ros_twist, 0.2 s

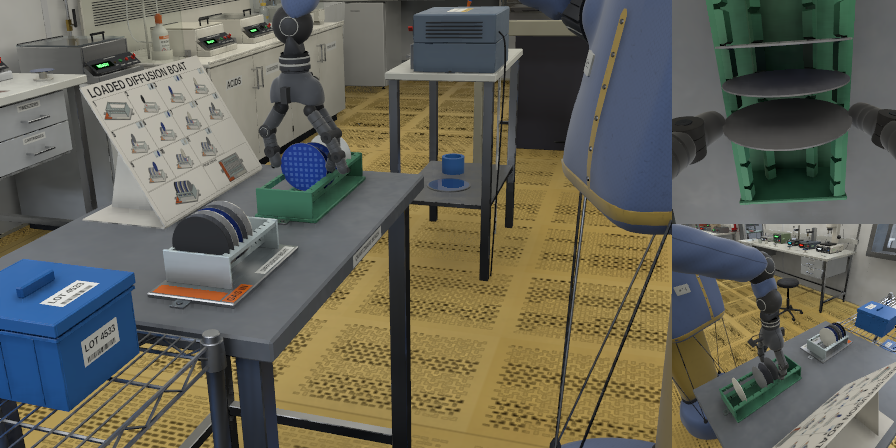R 695 -131 95, 0 0 -100, -88 48 0, 116, tips 0 -57 177, 15 59 179, -15 103 172. Base. Camera 629 1397 505, 0 -94 -34, -100 1 -4

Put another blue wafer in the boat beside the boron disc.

twist: {linear: {x: 0.004, y: 0.005, z: 0.112}, angular: {x: 0.00, y: 0.00, z: 0.00}}
gripper: {position: 0.101}
thumb: {thumb_x: 0.000, thumb_y: 0.000, thumb_z: 0.000}
index: {index_x: 0.000, index_y: 0.000, index_z: 0.000}
middle: {middle_x: 0.000, middle_y: 0.000, middle_z: 0.000}
cmd_vel: {linear: {x: 0.000, y: 0.000}, angular: {z: 0.00}}
